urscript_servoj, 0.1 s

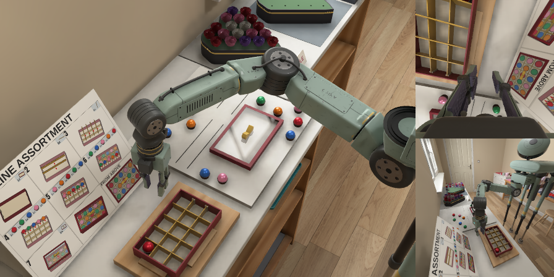R joints 12 103 -91 79 103 -91 -36, 752 276 97, 0 0 -100, 98 21 0, 32. Torso joints 606. Base. Camera 221 900 1183, 34 -57 -75, -86 -51 0
servoj([0.2148, 1.7987, -1.5900, 1.3711, 1.8017, -1.5940, -0.6255])
rq_move(187)
set_torso([0.606])
set_base([0.000, 0.000, 0.0000])

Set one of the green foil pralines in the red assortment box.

servoj([0.3014, 1.7934, -1.5838, 1.3706, 1.7957, -1.5994, -0.8007])
set_base([0.000, 0.000, -0.0001])
